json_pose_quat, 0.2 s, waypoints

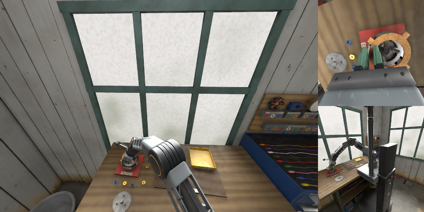R 501 418 109, 5 50 -86, 100 -8 1, 15. Base. Camera 32 170 771, 89 3 -46, 4 -100 0
{"arm": {"position": [0.501, 0.418, 0.109], "rotation": [0.174, -0.709, -0.655, -0.197], "gripper": 0.015}, "base": [0.000, 0.000, 0.000]}

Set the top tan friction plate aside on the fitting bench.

{"arm": {"position": [0.491, 0.424, 0.139], "rotation": [0.174, -0.709, -0.655, -0.196], "gripper": 0.000}}
